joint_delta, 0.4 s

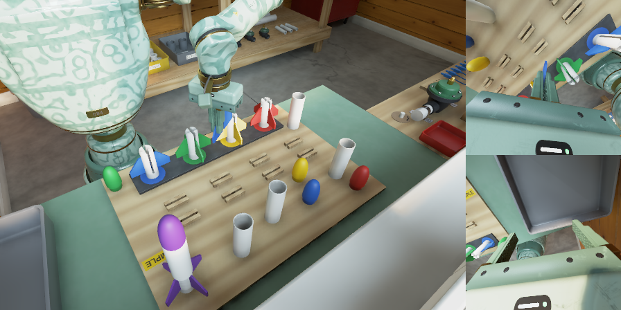R joints 115 51 -101 106 -114 108 -161, 478 -254 249, 0 0 -100, 0 -100 0, 110. L joints 116 58 -115 121 121 -92 39, 419 262 180, 0 1 -100, -75 -66 0, 3. Torso joints 306. Base. Camera 909 68 620, -63 30 -71, 43 90 1

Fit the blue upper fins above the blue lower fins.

L553358485517540557890497 B500500500
